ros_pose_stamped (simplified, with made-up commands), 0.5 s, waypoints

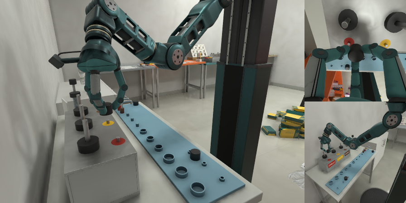R 593 174 228, 0 0 -100, -46 -89 0, 27, tips 0 -21 151, 20 12 152, -19 11 152. Base. Camera 661 612 376, -40 -86 -31, -90 43 -4
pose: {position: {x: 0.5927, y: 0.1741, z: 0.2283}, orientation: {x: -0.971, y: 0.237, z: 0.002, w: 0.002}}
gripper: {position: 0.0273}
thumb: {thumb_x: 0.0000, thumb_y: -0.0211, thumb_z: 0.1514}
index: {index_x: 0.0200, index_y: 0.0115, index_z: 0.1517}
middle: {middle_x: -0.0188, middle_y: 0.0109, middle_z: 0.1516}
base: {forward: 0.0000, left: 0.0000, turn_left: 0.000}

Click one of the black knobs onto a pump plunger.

pose: {position: {x: 0.6391, y: 0.1966, z: 0.2602}, orientation: {x: -0.968, y: 0.250, z: -0.004, w: 0.002}}
gripper: {position: 0.0124}
thumb: {thumb_x: 0.0000, thumb_y: -0.0076, thumb_z: 0.1452}
index: {index_x: 0.0013, index_y: 0.0013, index_z: 0.1425}
middle: {middle_x: -0.0012, middle_y: 0.0007, middle_z: 0.1426}
